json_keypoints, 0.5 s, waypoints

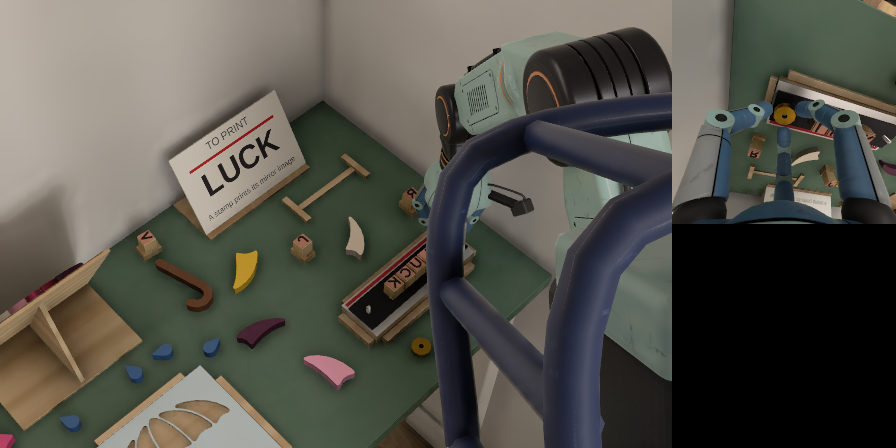R 448 -208 53, 0 -1 -100, 16 99 0, 31, tips 0 -24 147, 21 12 147, -20 12 147. Camera -45 441 1152, 45 -39 -80, -65 -76 1
{"arm": {"points": [447.5, -207.5, 173.4, 444.1, -233.3, 53.5, 452.0, -182.9, 53.3], "thumb": [0.0, -23.6, 146.8], "index": [20.5, 11.8, 146.8], "middle": [-20.2, 11.5, 146.9]}}

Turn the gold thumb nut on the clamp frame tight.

{"arm": {"points": [447.1, -208.1, 169.4, 461.2, -229.4, 49.5, 434.8, -186.8, 49.3], "thumb": [0.0, -23.7, 146.8], "index": [20.4, 11.8, 146.9], "middle": [-20.1, 11.4, 147.0]}}
